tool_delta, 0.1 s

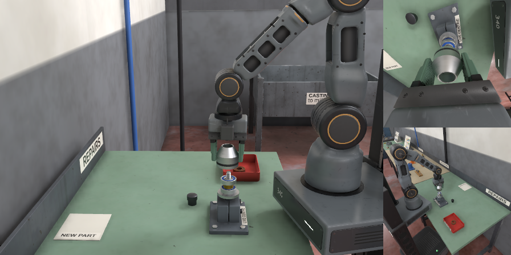R 87 413 1028, -1 100 0, 99 1 -14, 57. Base. Camera 603, 0 31 95, 100 1 0

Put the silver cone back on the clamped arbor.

R502504509499500500490 B500500500
